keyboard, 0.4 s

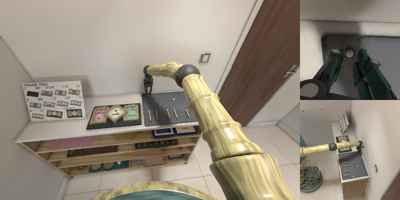R -15 666 897, -1 100 1, 99 1 -15, 25. Base. Head -9 40. Camera 721, 0 65 76, 100 0 0

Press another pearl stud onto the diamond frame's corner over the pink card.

> a1 f18 s1 q1
